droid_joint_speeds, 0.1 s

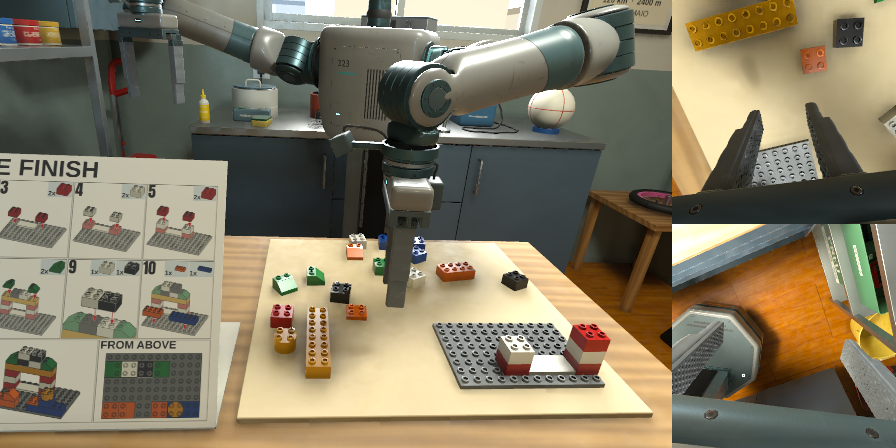R joints 127 63 -106 117 -68 98 -127, 484 -359 271, 0 0 -100, 0 -100 0, 128. L joints 103 38 -113 80 -77 78 -28, 701 303 92, 0 0 -100, -92 -40 0, 47. Torso joints 633. Base. Camera 1198 438 399, -83 -39 -39, -44 90 5

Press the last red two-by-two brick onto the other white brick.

[0.00, 0.00, 0.00, 0.00, 0.00, 0.00, 0.00, 0.00, -0.13, -0.42, 0.09, -0.28, 0.00, -0.03, 0.08, 0.63, 0.000, 0.000, 0.000, 0.00]
